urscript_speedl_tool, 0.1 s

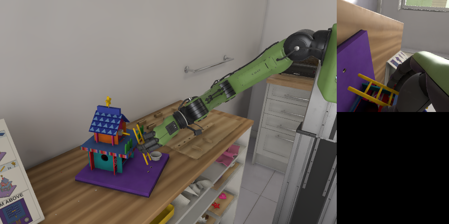R -72 440 738, -81 53 25, -30 0 -95, 32, tips 15 23 125, 24 69 125, 6 69 125, -10 42 56. Base. Camera 1439, 1 39 92, 100 -3 0

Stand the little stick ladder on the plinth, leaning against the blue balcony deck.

speedl(in_tool([0.043, -0.001, 0.029, 0.00, 0.00, 0.00]), a=5)
rq_move(211)
set_thumb([0.000, 0.000, 0.000])
set_index([0.000, 0.000, 0.000])
set_middle([0.000, 0.000, 0.000])
set_ring([0.000, 0.000, 0.000])
set_base([0.000, 0.000, 0.00])
